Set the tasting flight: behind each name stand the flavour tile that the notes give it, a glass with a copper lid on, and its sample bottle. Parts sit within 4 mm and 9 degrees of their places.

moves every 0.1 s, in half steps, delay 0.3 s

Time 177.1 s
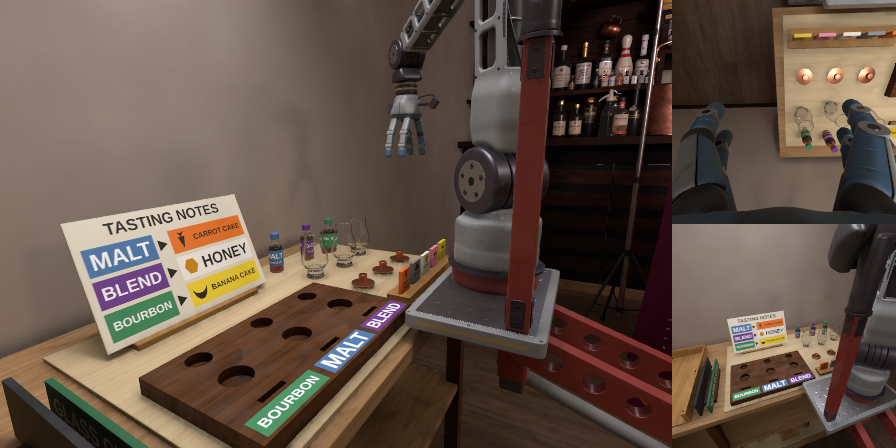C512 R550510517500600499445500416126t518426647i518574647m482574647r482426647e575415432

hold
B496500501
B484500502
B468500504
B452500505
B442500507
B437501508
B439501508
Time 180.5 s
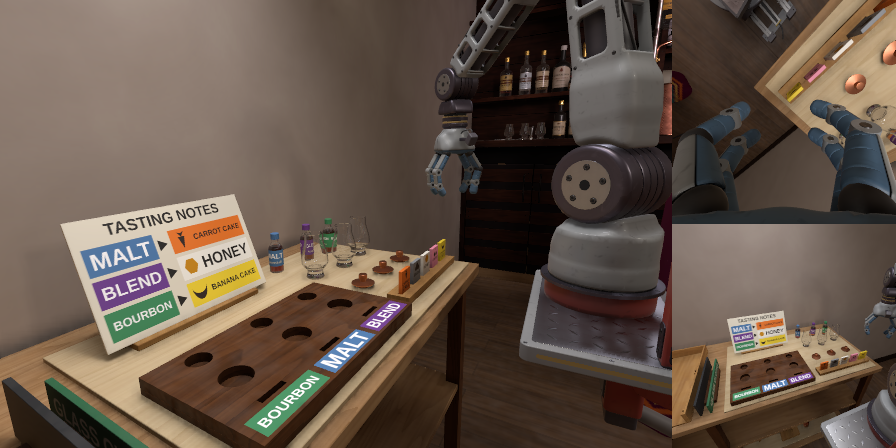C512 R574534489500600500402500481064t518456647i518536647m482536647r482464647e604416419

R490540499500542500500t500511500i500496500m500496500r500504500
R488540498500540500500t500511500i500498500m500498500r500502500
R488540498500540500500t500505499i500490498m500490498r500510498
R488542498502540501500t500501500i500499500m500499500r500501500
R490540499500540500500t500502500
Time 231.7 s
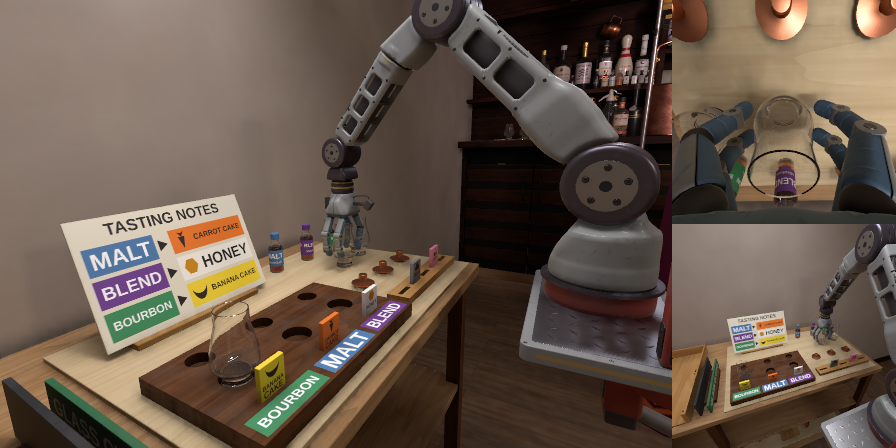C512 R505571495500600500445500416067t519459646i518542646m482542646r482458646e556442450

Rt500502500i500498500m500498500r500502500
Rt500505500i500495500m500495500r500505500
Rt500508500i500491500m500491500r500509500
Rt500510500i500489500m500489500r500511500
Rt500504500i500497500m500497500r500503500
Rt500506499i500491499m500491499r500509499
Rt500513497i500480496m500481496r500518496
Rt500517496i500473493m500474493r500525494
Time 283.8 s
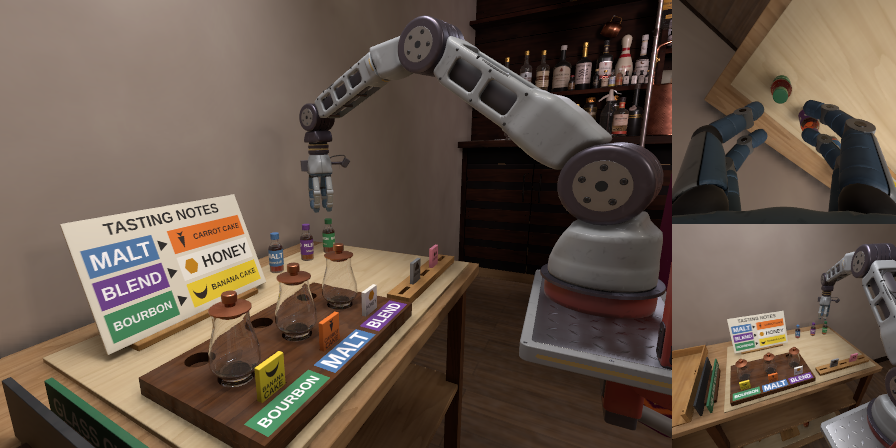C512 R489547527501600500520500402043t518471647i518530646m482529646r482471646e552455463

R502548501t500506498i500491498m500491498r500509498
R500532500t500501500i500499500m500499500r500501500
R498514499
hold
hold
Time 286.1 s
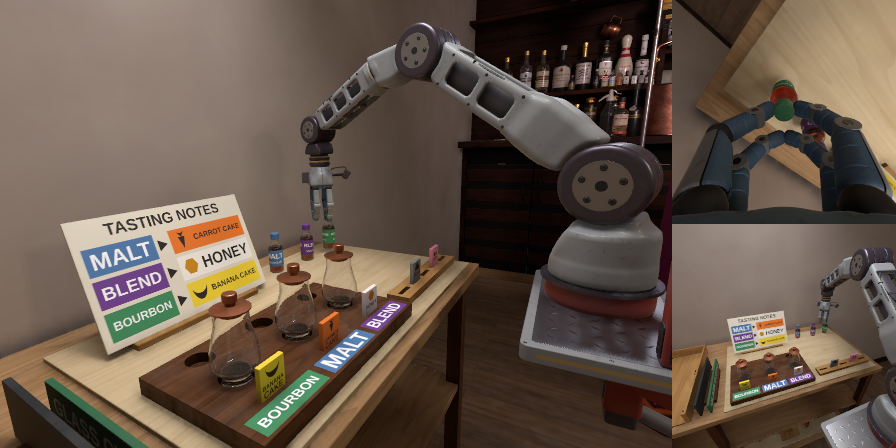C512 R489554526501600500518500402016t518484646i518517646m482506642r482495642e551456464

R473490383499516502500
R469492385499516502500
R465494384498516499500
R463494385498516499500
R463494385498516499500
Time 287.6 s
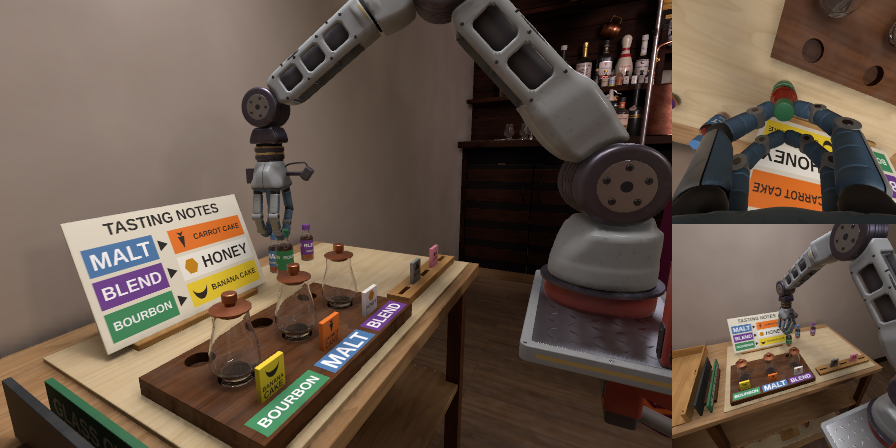C512 R466547444500600501477501403016t518484646i518517646m482506642r482495642e546438421

R463496385500516500500
R463496385500516500500
R463496385499516502500
R463496385497516500500
R465500384497516500500
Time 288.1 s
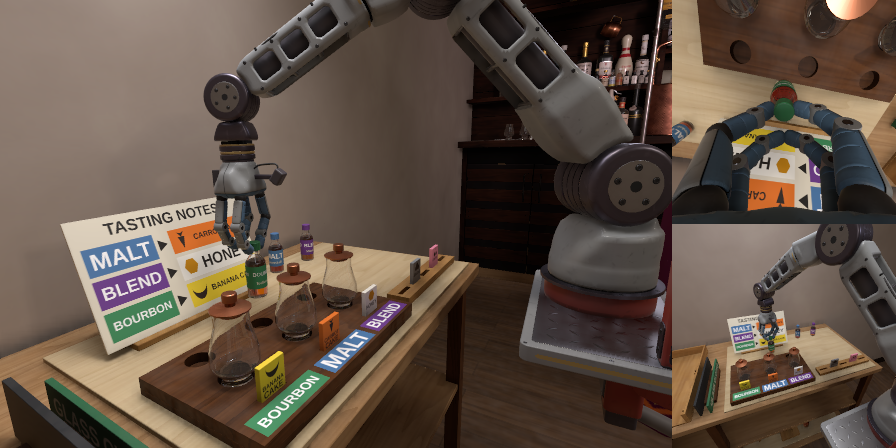C512 R457546416500600501464501407016t518484646i518517646m482506642r482495642e541440409

R467508394500516500500
R469516406500516500500
R477522431499512502500
R485526461499508502500
R494520485
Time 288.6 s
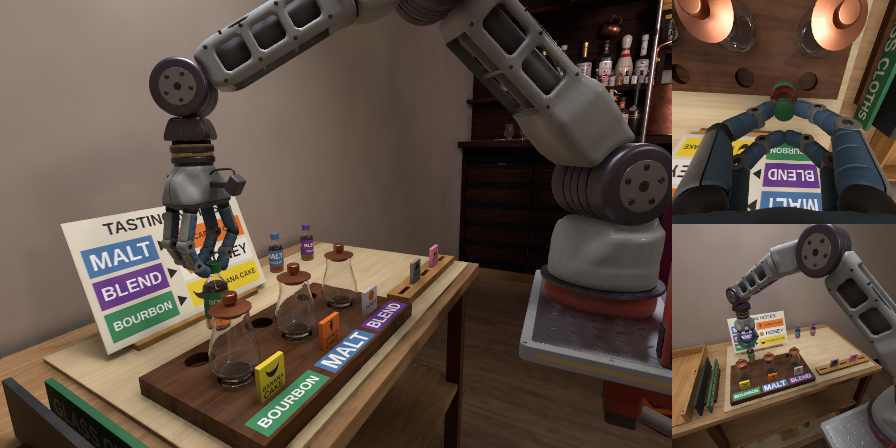C512 R448546387500600501451501413016t518484646i518517646m482506642r482495642e535447396

hold
hold
R502500501
hold
hold
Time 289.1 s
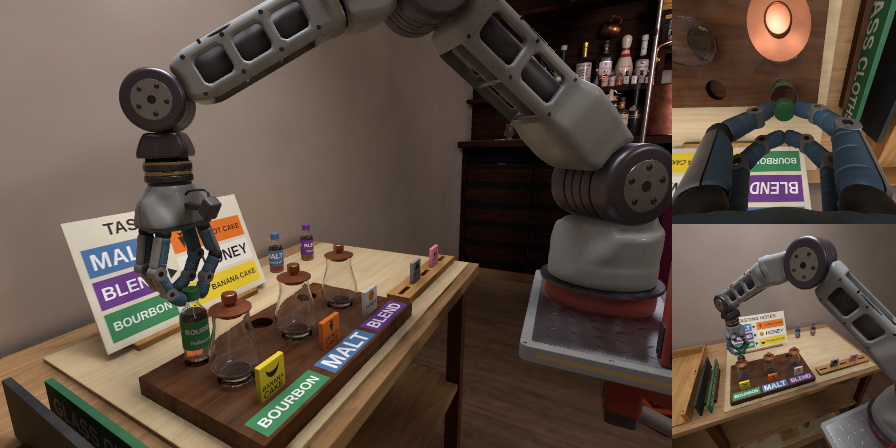C512 R445551377500600501446500416016t518484646i518517646m482506642r482495642e531451391

R497502503498500499500
R496506507
R496510507498502499500
R497510503
R500510500
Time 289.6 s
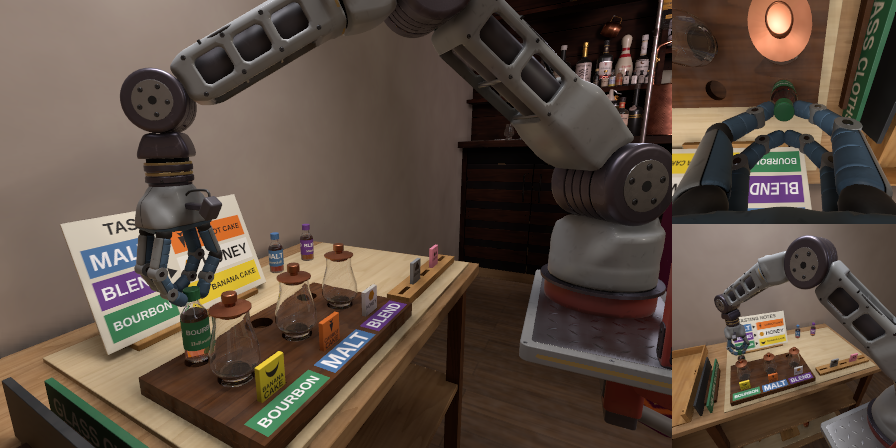C512 R445551378500600500446500416016t518484646i518517646m482506642r482495642e531451391

R500508500
R500508500
R500510500
R500510500
R500510500
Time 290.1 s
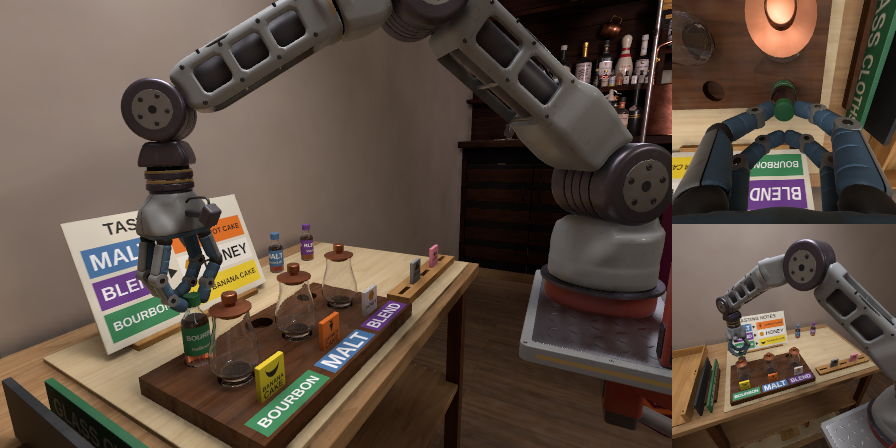C512 R444553379500600499445500417016t518484646i518517646m482506642r482495642e530453391

R500510500
R500510500
R500506500
hold
hold
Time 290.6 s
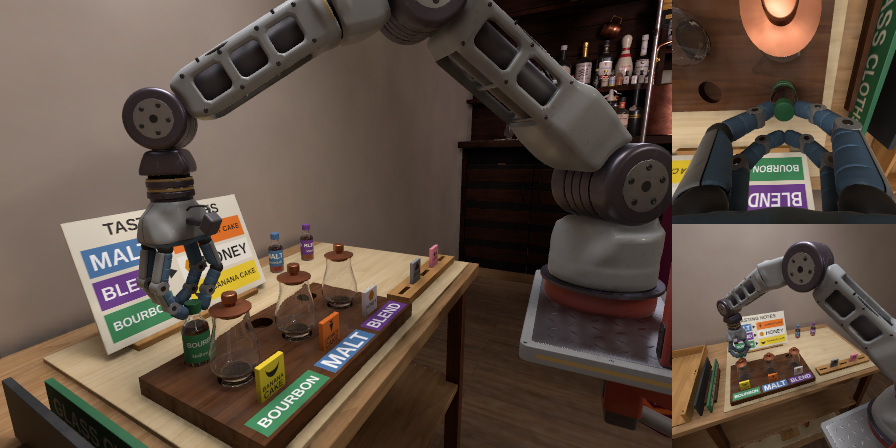C512 R444556379500600500445500417016t518484646i518517646m482506642r482495642e529454391

R500502500
Rt500514495i500479492m500490496r500510496
Rt500506498i500490497m500496498r500504498
Rt500499500i500500501m500500499r500500499
Ri500501500m500501500r500499500
hold
Rt500500499i500501499m500501500r500499500
Rt500498500i500501500m500502500r500498500
Rt500494500i500506500m500507501r500493501
Rt500490501i500509500m500515503r500485503
Rt500490500i500510500m500518503r500482503
Rt500494500i500506500r500486502
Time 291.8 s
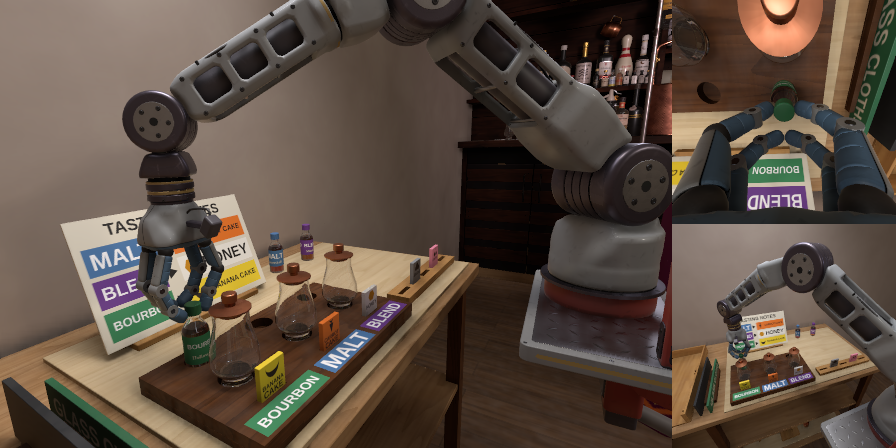C512 R444557379500600499445500417021t518482646i518519646m482508643r482492643e529454391

Rm500509501r500491501
hold
R500490500
R500476500m500501501
R504460517500506500500r500499501
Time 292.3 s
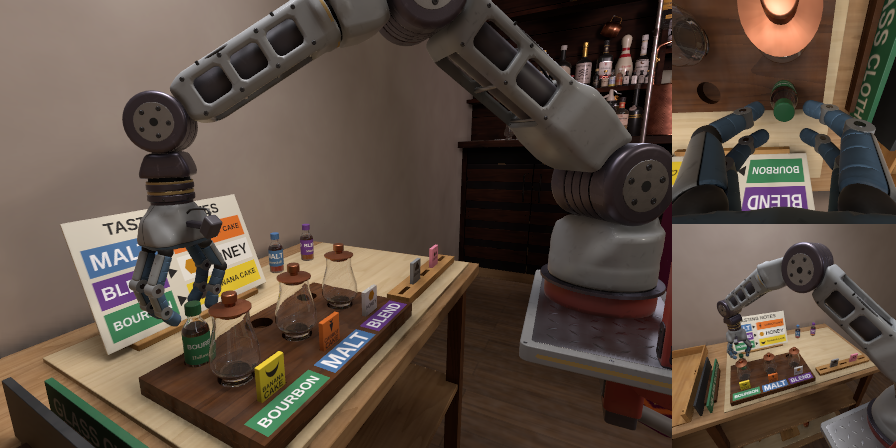C512 R444557379500600499445500417042t518471646i518529646m482528646r482473646e529454391

R510452537500516500500
R519456571500524500500
R525470594500530500500
R531484615500532500500
R533492619500532500500
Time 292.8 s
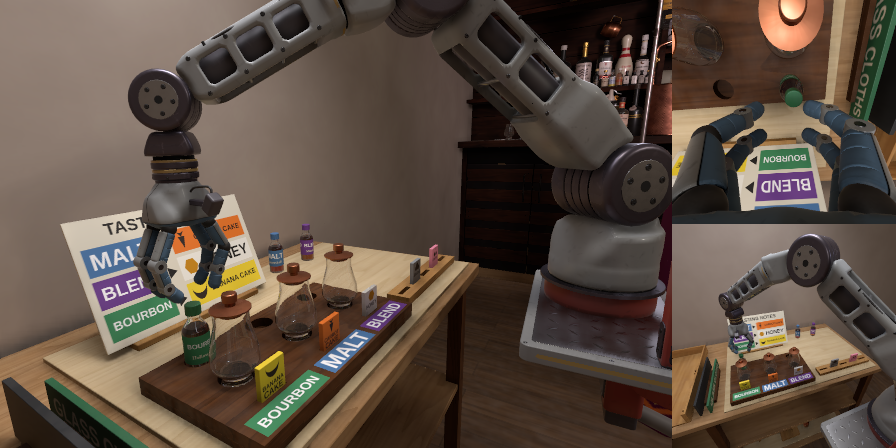C512 R446549383500600499439500420043t518471646i518529646m482529647r482470647e531451393

R534496621501530498500
R533498619501530498500
R533498619501528498500
R533498619500530500500
R533500619500530500500
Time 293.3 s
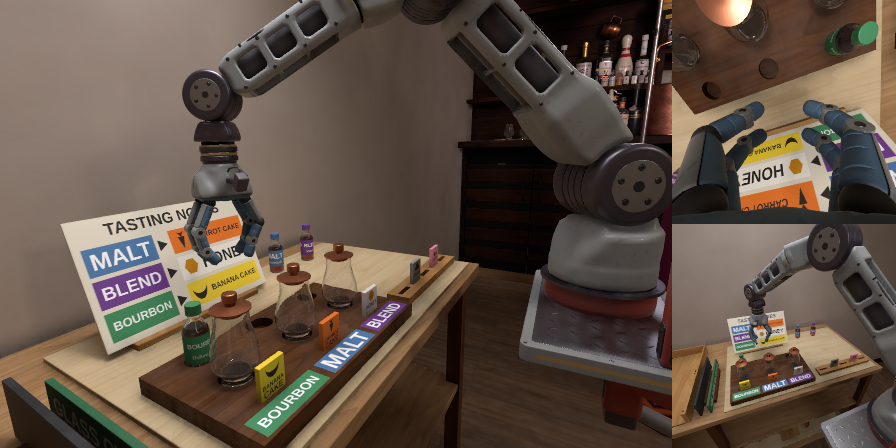C512 R453546412500600499421500439043t518471646i518529646m482529647r482470647e538443406

R533498619502530501500
R533500619501528498500
R533498619501530498500
R524502620501530498500
R519504620502530501500
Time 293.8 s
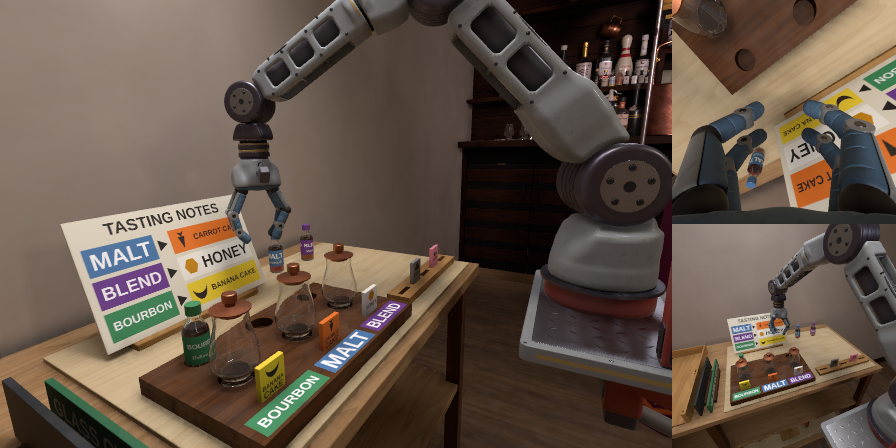C512 R462545441500600499408500462043t518471646i518529646m482529647r482470647e543440419

R503506623502530501500
R489504622500532500500
R474508611501530498500
R469508599501526498500
R474506575502520501500
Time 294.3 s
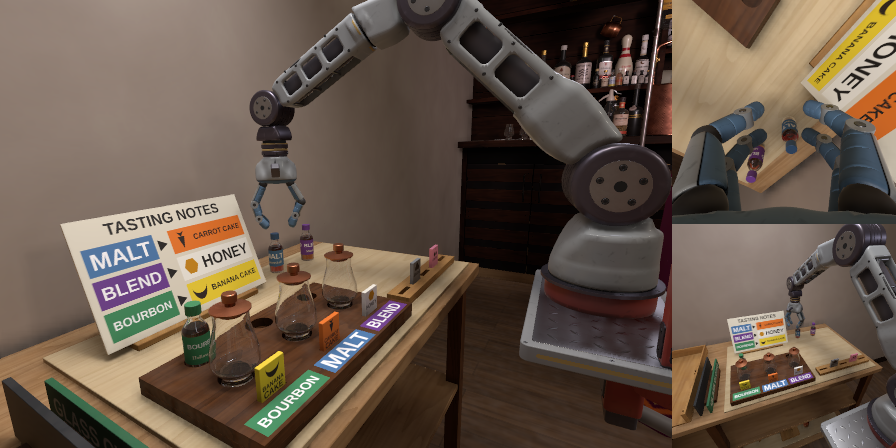C512 R466546471500600500401500487043t518471646i518529646m482529647r482470647e544443433

R481504550502514501500
R491500523
R495502509
hold
hold
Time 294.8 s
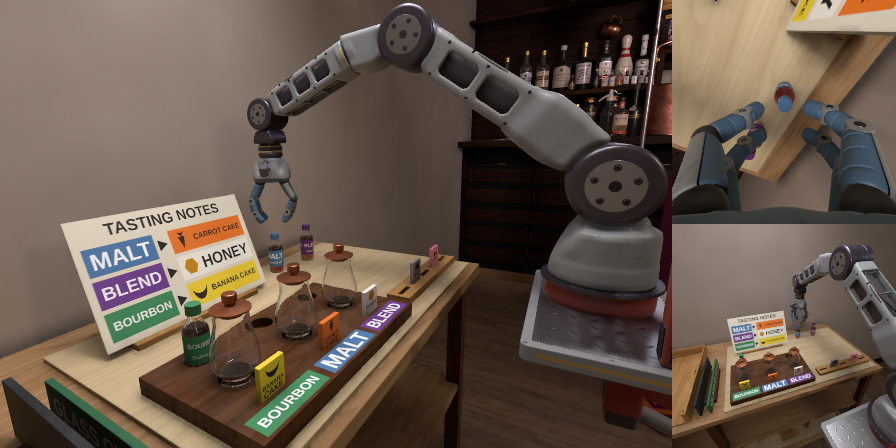C512 R460547491500600500400500505043t518471646i518529646m482529647r482470647e538455445

hold
R500512503t500502501i500498501m500497500r500503500
R502526507t500504501i500496501m500495500r500506500
R502546510t500504500i500495500
R502554507t500504499i500495499m500495499r500505499
R500548503t500509497i500488496m500487496r500512496
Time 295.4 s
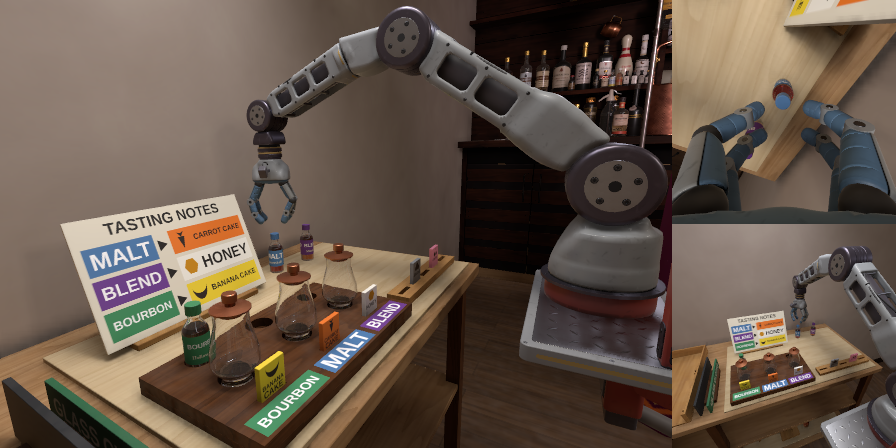C512 R460548492500600500400500505041t518472647i518529647m482528647r482472647e537456446

R500530500t500501500i500499500m500499500r500500499
Rm500503501r500497501
hold
R500500500
hold
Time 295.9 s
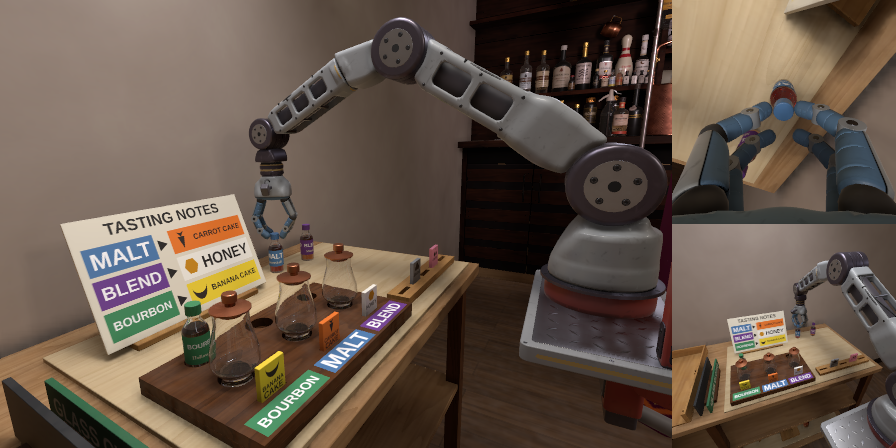C512 R460559493500600500400500505026t518479646i518520645m482519645r482480645e535460448

hold
Rt500503500i500497500m500497500r500503500
Rt500507500i500493500m500493500r500507500
Rt500510500i500490500m500490500r500510500
Rt500510500i500490500m500489500r500511500
Rt500503499i500494498m500494498r500506498
Rt500508495i500485493m500489494r500511494
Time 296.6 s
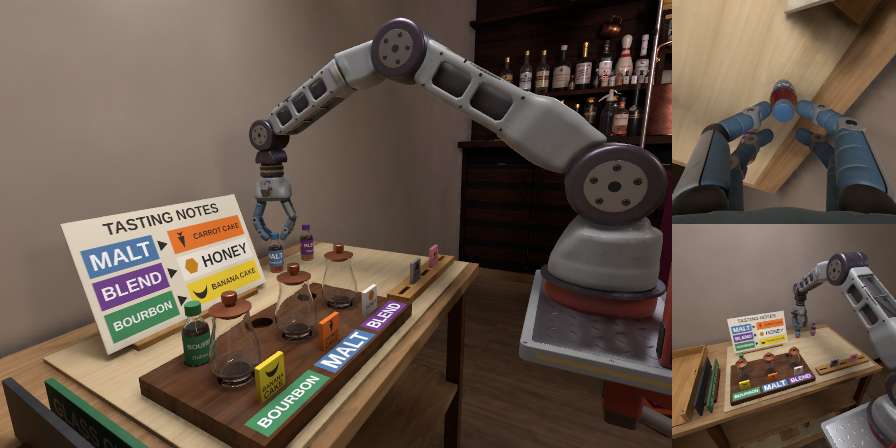C512 R460559493500600500400500505022t518481646i518519647m482520647r482480647e535460448

Rt500514492i500477488m500483490r500517490
Rt500515493i500479490m500486493
R500492500t500517493i500478490m500489495r500512495
R500482500
R502470488500496500500
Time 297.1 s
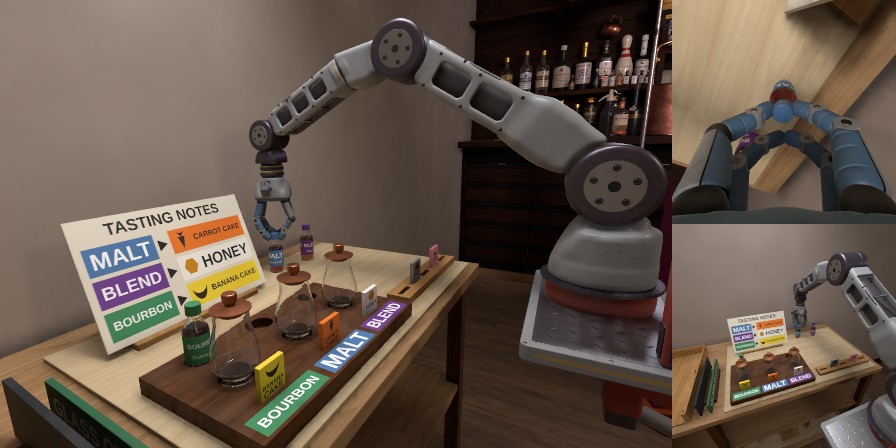C512 R460559493500600500400500505016t518483646i518515646m482506642r482494642e535460448

R506462471500486500500
R512458442500474500500
R518462413500466500500
R521472392500464500500
R521478382498464499500
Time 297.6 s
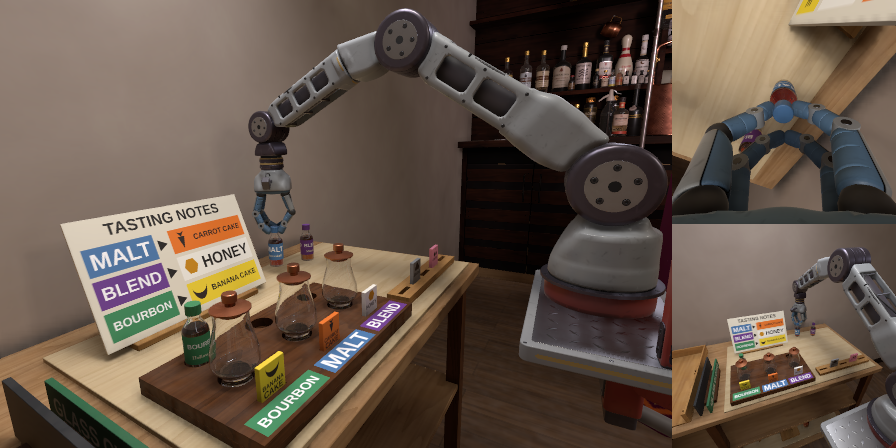C512 R461553489500600500400500499016t518484646i518515646m482506642r482495642e537457446

R515482379498464499500
R508486379498462499500
R501490378500462500500
R497492377500462500500
R492492376500462500500
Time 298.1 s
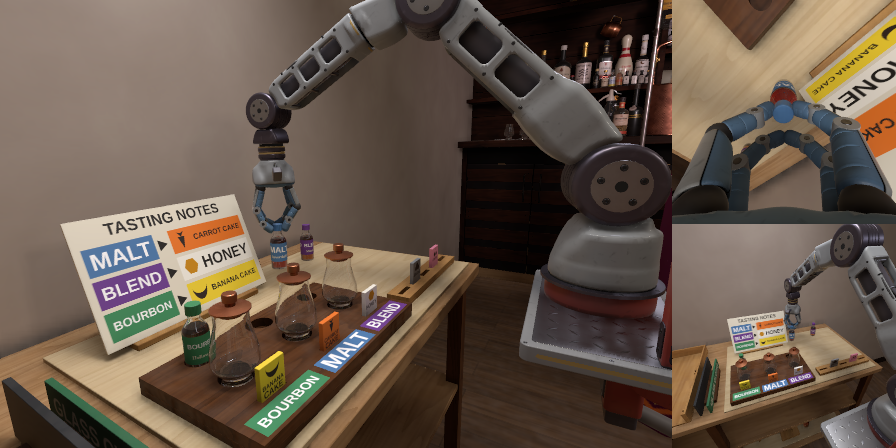C512 R466547462500600500405500469016t518484646i518515646m482506642r482495642e543443432

R491494377498462499500
R491496377498462499500
R491496377498460499500
R492504383499460502500
R491514396499462502500
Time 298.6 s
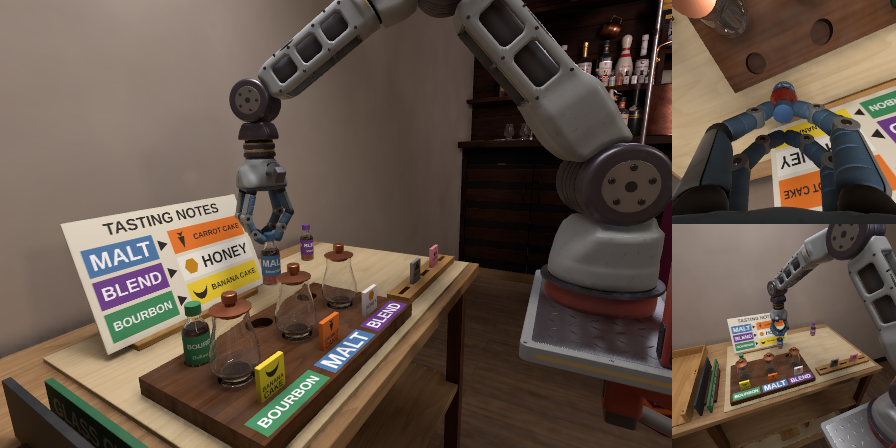C512 R464545431500600501421500439016t518484646i518515646m482506642r482495642e546438417

R494522424498470499500
R495526456498480499500
R499522483
R500512494500496500500
hold
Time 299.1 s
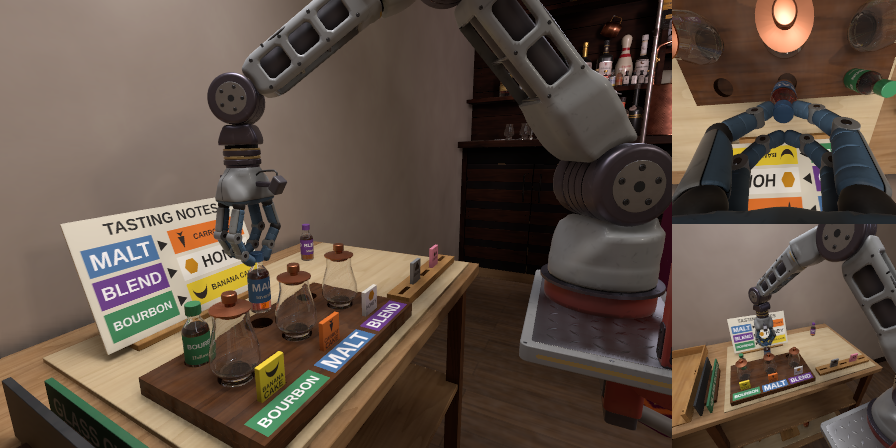C512 R462548407500600500443500418016t518484646i518515646m482506642r482495642e544438405

hold
hold
R502500501
R504504498
R504508498
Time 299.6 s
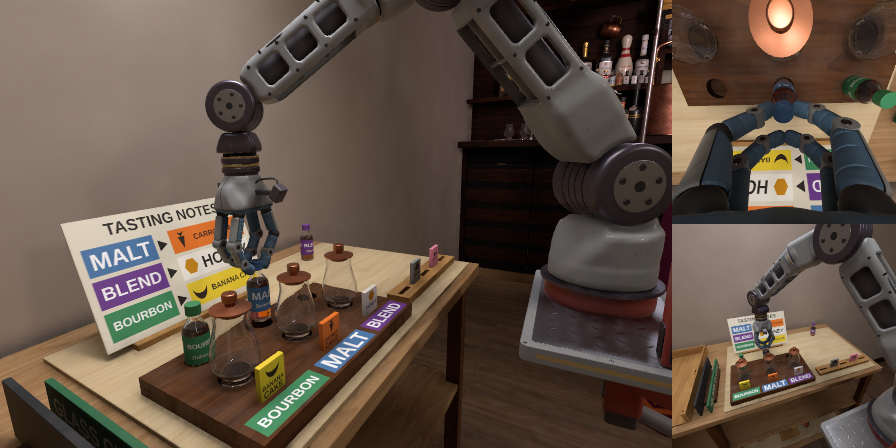C512 R462550405500600500445500416016t518484646i518515646m482506642r482495642e543439404

R501510498
R500512500
R500512500
R502510501
R502510501
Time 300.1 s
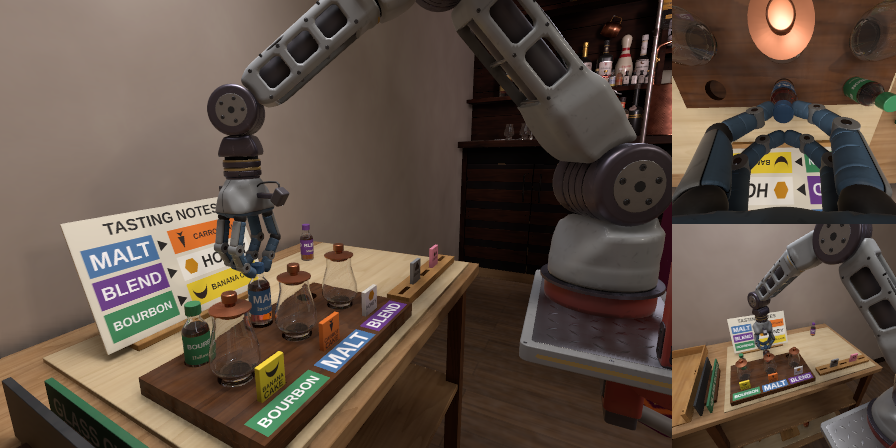C512 R463552405500600500445500416016t518484646i518515646m482506642r482495642e543439404

R500510500
R500510500
R500510500
R500510500
R501510498
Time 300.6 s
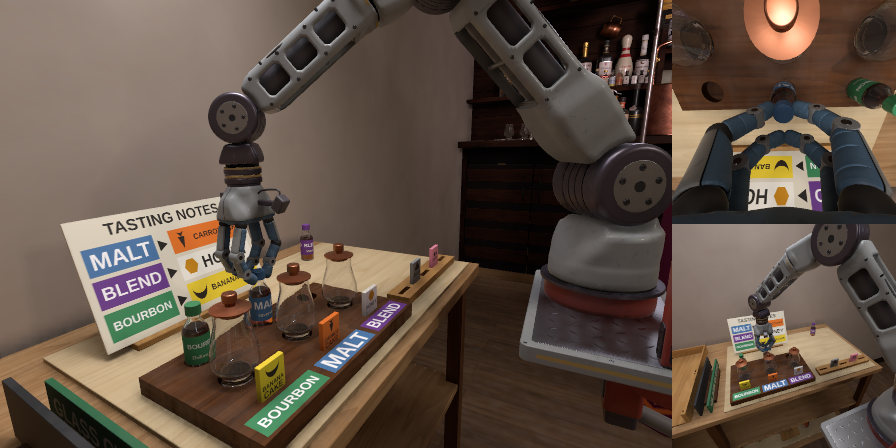C512 R463555405500600500445500416016t518484646i518515646m482506642r482495642e541440404

R501504498
hold
hold
Rt500513495i500482493m500491496r500509496
Rt500505499i500493498m500496499r500503499
Rt500499500i500500501m500501500r500499500
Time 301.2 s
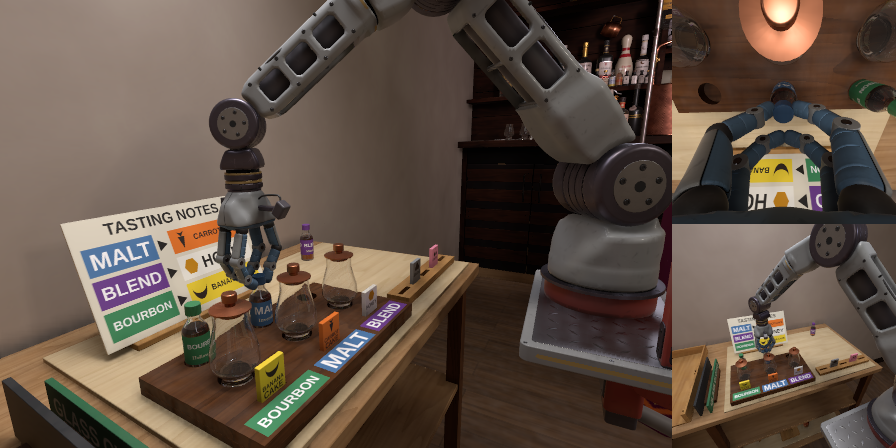C512 R463557405500600500445500416016t518484646i518515646m482506642r482495642e541441404

Ri500501500
Rt500499499
Ri500500499m500501500r500499500
Rt500498500i500502499m500502500r500498500
Rt500493500i500507499m500509501r500491501
Rt500490501i500510500m500516503r500484503
Rt500491501i500510501m500517503r500482503
Rm500513502r500486502
Rr500492501
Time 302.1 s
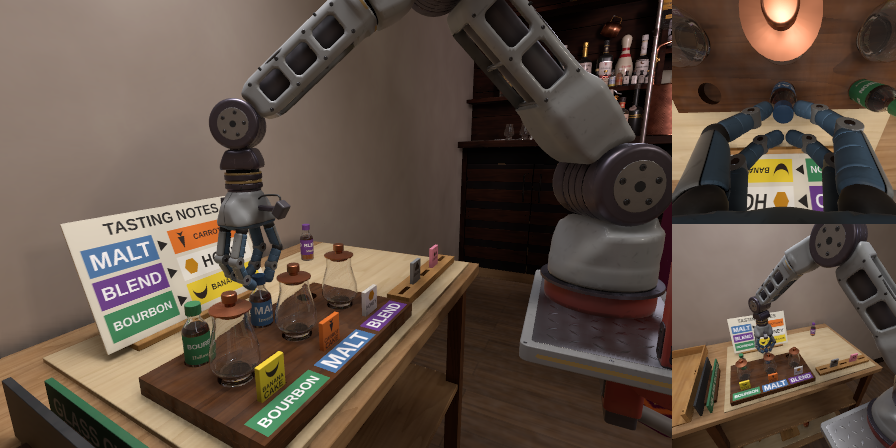C512 R463557405500600500445500416025t518479646i518520646m482510643r482490643e541441404

Rm500504501r500496501
R500488500
R500476503
R501460517r500499500
R500454537
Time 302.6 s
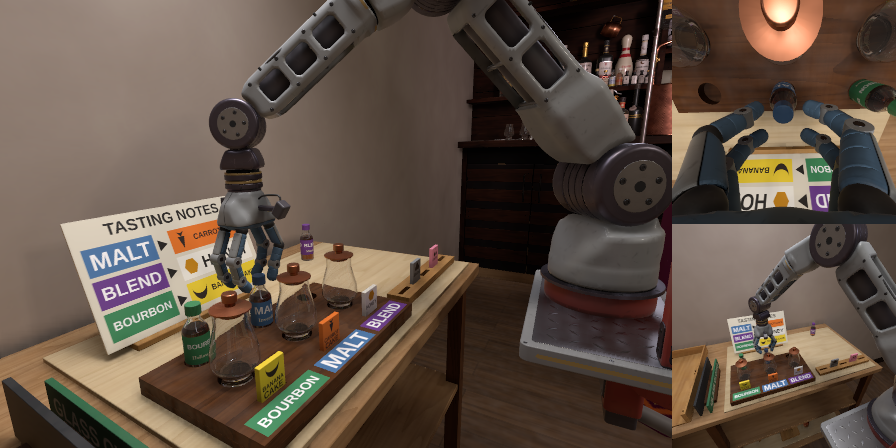C512 R463557405500600500445500416043t518470647i518529647m482528646r482472646e541441404

R506458568
R508472593
R512488613
R511494617
R511500617
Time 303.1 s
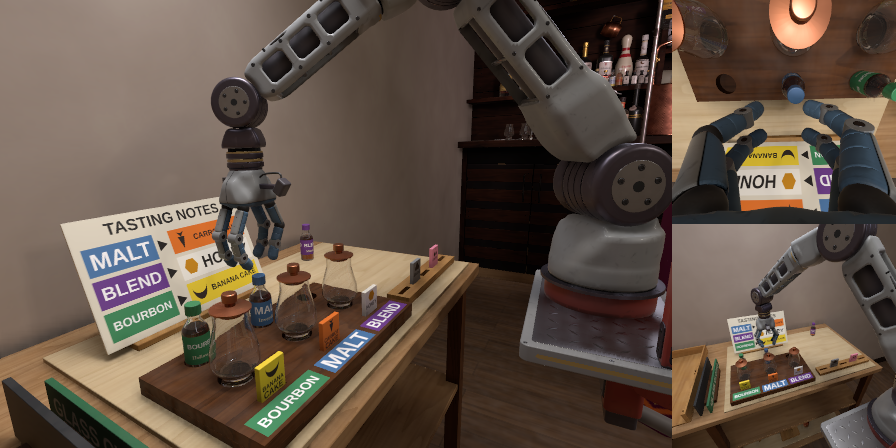C512 R463548412500600500445500416043t518470647i518529647m482529647r482471647e544437407

R511502617
R513502615
R514500617
R513502615
R514502617
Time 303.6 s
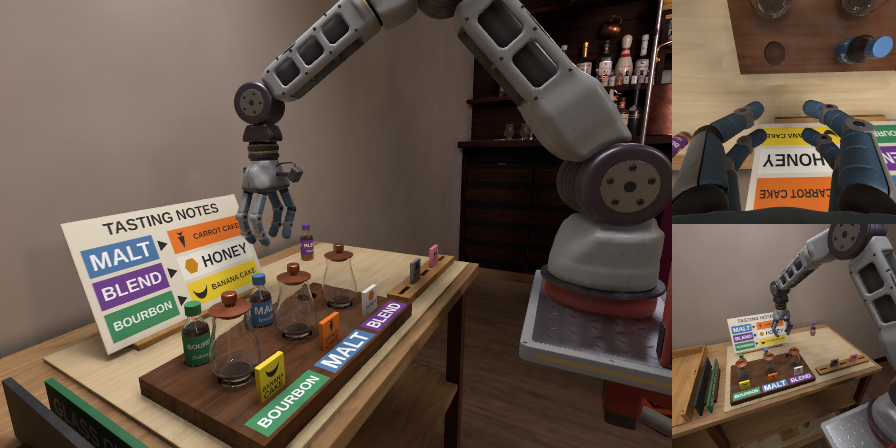C512 R466546440500600500445500416043t518470647i518529647m482529647r482470647e546438420

R513502615
R514502617
R513502615
R513502615
R513502615
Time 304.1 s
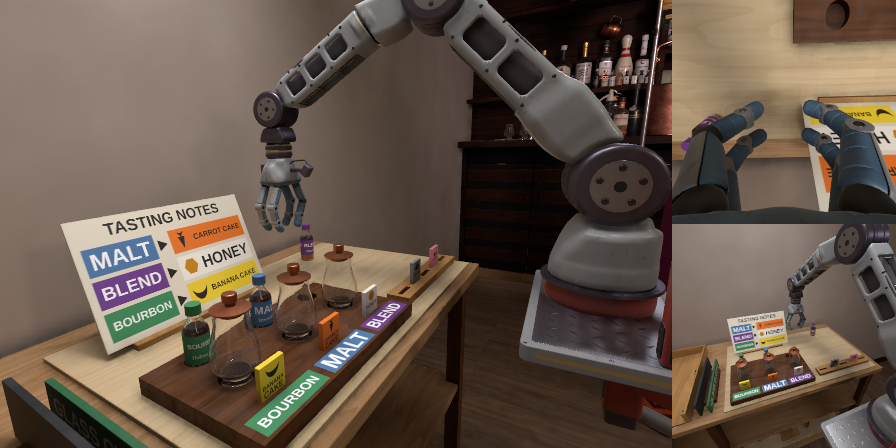C512 R470546469500600499445500416043t518470647i518529647m482529647r482470647e546442434

R513502615
R510502606
R509502591
R507502566
R506500542
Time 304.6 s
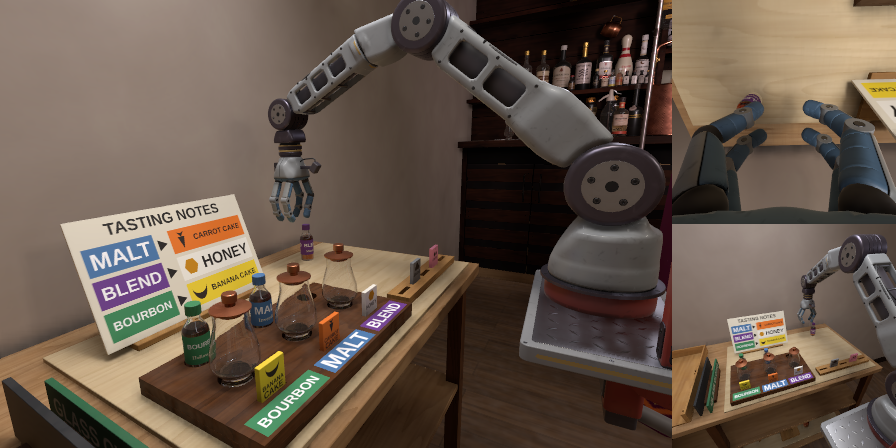C512 R473547498500600499445500416043t518470647i518529647m482529647r482470647e545450448

R503500518
hold
hold
R500500500
hold
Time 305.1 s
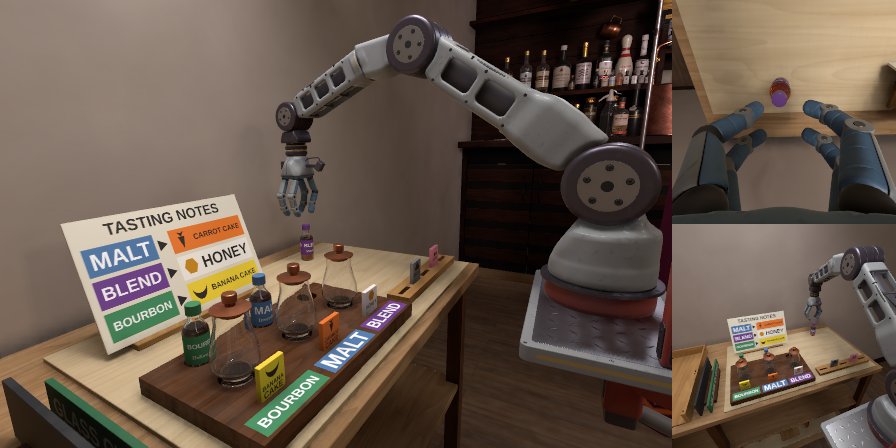C512 R475547513500600499445500416043t518470647i518529647m482529647r482470647e544456457

R500506503t500504500i500497500m500497500r500503500
R502516504t500506500i500495500m500495500r500505500
R502532507r500505500
R502548504t500505499i500494499m500494499r500506499
R500552503t500501500i500499500m500499500r500502500
R500540500
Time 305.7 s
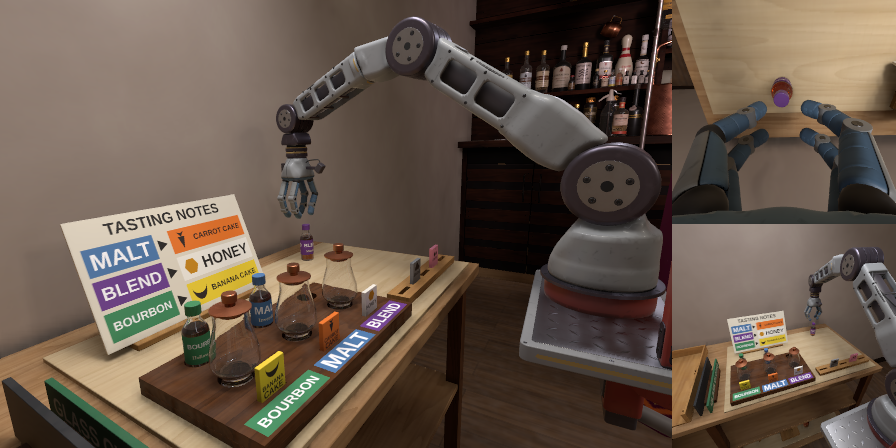C512 R475548514500600500445500416038t518474647i518527647m482527647r482473647e544457457

R500524500
Rt500499500
hold
hold
Rt500504500i500497500m500497500r500503500
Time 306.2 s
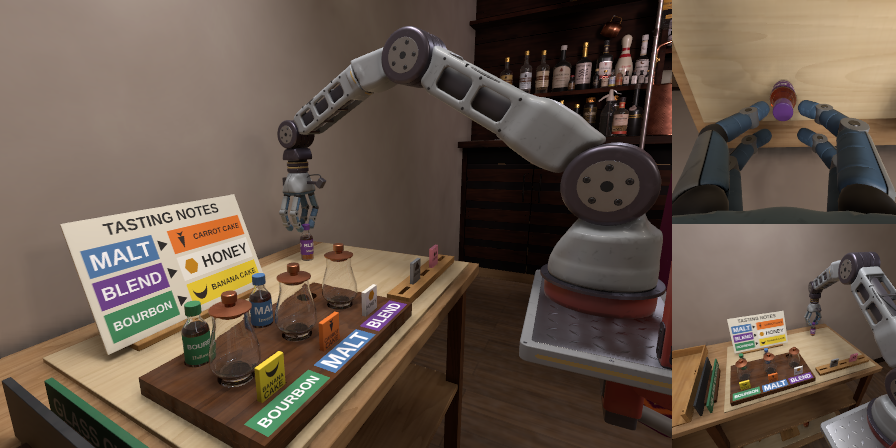C512 R475559514500600500445500416032t518477647i518524647m482524646r482476647e542461459

Rt500508500i500493500m500494500r500507500
Rt500510500i500490500m500490500r500510500
Rt500506500i500489500m500489500r500511500
Rt500501500i500499500m500495500r500505500
Rm500495500r500504500
Rt500509497i500490496m500494497r500507497
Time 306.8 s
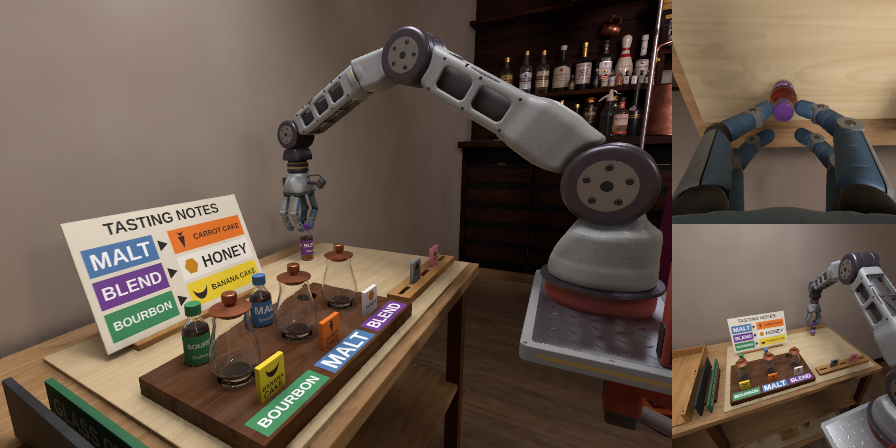C512 R475559514500600500445500416020t518483647i518519647m482519647r482482647e542461459

Rt500515494i500480492m500485493r500515493
Rt500519492i500474488m500481489r500520489
Rm500485492r500515492
R500496500i500474489
R500486500t500515494i500477491m500489495r500511495
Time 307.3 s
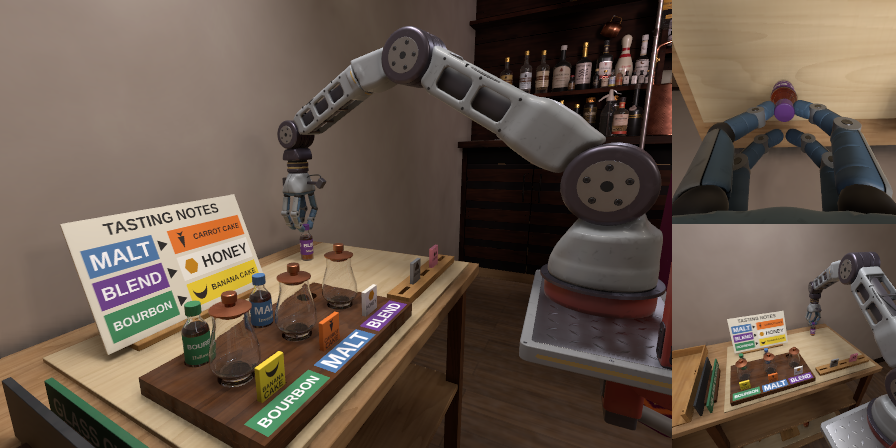C512 R475559514500600500445500416017t518484647i518517647m482507644r482494644e542461459

R501474493t500511496i500484494m500495498r500505498
R502464479t500509497i500487496m500498500r500502500
R504460451i500485495m500496499r500504499
R505464423t500512495i500483493m500494497r500506497
R506472400t500514495i500480492m500491496r500509496
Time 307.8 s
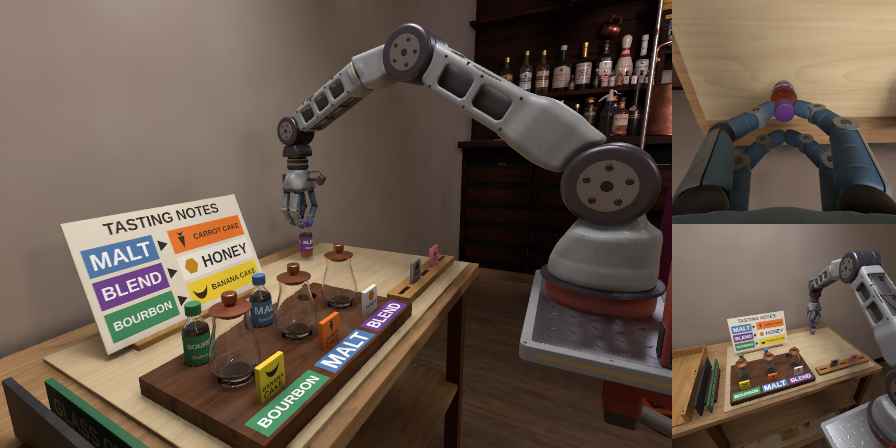C512 R475555514500600500445500416016t518485647i518517647m482506644r482494644e543459458

R506482390t500515494i500478491m500489495r500511495
R507486386t500517493i500476490m500487494r500513494
R507488383t500518492i500474488m500486492r500515492
R507488383
R507490383r500514492
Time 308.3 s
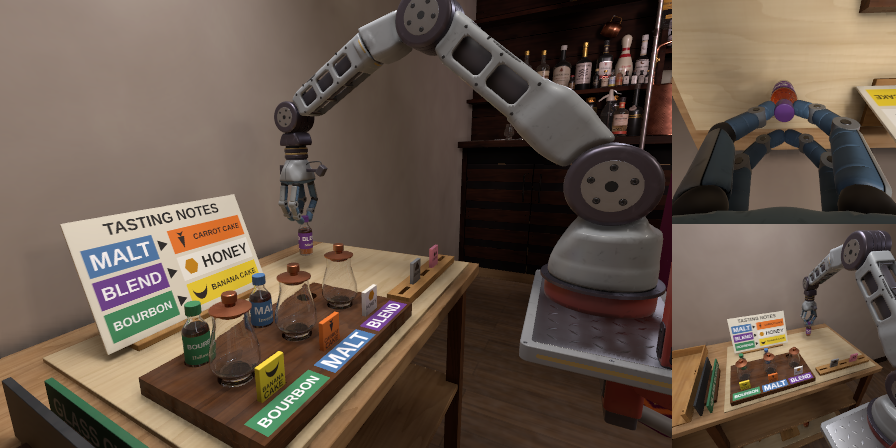C512 R476548492500600500445500416016t518485647i518517647m482506644r482495644e547447446

R507492383m500486493
R507492383
R507492383
R507496383
R508502389
